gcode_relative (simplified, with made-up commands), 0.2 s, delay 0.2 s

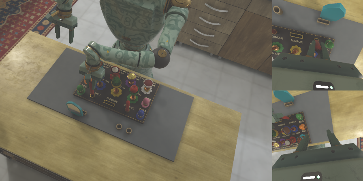R 447 -212 254, 29 0 -96, 0 -100 0, 60. L 574 -12 136, 27 0 -96, 0 -100 0, 17. Base. Camera 1069 329 1096, -50 -12 -86, -37 92 9

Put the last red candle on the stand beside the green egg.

T2 G91 G1 X0.7 Y0.8 Z-5.7 A0.0 B0.0 C0.0 S9.5
